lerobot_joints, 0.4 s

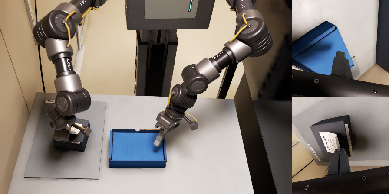R joints 102 28 -140 65 -75 37 -138, 536 -424 143, -35 -6 -93, 92 -22 -34, 0. L joints 98 -3 -125 84 -31 -9 44, 598 -88 129, 34 -40 -85, 62 -58 53, 0. Torso joints 838. Base. Camera 1265 -253 1191, -64 10 -76, 9 99 5
{"right_j1.pos": 102.3, "right_j2.pos": 28.1, "right_j3.pos": -140.0, "right_j4.pos": 65.3, "right_j5.pos": -74.6, "right_j6.pos": 36.6, "right_j7.pos": -138.4, "right_grip.pos": 0, "left_j1.pos": 97.8, "left_j2.pos": -2.7, "left_j3.pos": -124.7, "left_j4.pos": 83.6, "left_j5.pos": -30.9, "left_j6.pos": -8.7, "left_j7.pos": 43.7, "left_grip.pos": 0, "t1.pos": 838.2, "forward.pos": 0.0, "left.pos": 0.0, "turn_left.pos": 0.0}

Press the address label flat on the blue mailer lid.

{"right_j1.pos": 109.8, "right_j2.pos": 29.7, "right_j3.pos": -138.7, "right_j4.pos": 71.9, "right_j5.pos": -79.8, "right_j6.pos": 37.6, "right_j7.pos": -137.4, "right_grip.pos": 0, "left_j1.pos": 97.7, "left_j2.pos": -2.7, "left_j3.pos": -124.7, "left_j4.pos": 83.6, "left_j5.pos": -30.8, "left_j6.pos": -8.7, "left_j7.pos": 43.6, "left_grip.pos": 1, "t1.pos": 838.2, "forward.pos": -0.1, "left.pos": 0.0, "turn_left.pos": 0.0}
